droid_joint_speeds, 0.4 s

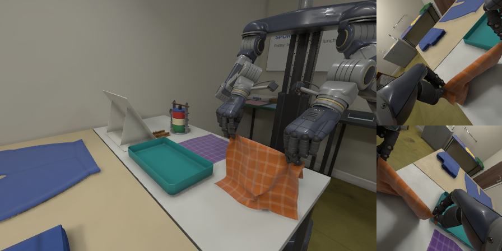R joints 9 39 -50 84 4 -83 46, 559 -41 173, -1 0 -100, 100 -6 -1, 0, tips 12 37 124, 23 44 124, 7 49 126, -10 43 56, -22 42 51. L joints 32 48 -54 74 40 -67 -3, 617 168 179, 0 0 -100, -92 40 0, 0, tips 17 -39 122, 25 -49 125, 5 -42 123, -10 -43 56, -22 -42 51. Torso joints 671. Base. Camera 1085 233 399, -70 -64 -32, -68 74 0

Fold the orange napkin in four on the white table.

[0.14, -0.39, -0.22, 0.20, -0.19, 0.02, 0.11, 1.00, 0.000, 0.000, 0.000, 0.000, 0.000, 0.000, 0.000, 0.000, 0.000, 0.000, 0.000, 0.000, 0.000, 0.000, 0.000, 0.31, -0.42, -0.18, 0.32, -0.21, -0.04, -0.05, 1.00, 0.000, 0.000, 0.000, 0.000, 0.000, 0.000, 0.000, 0.000, 0.000, 0.000, 0.000, 0.000, 0.000, 0.000, 0.000, -0.003, 0.000, 0.000, 0.000]
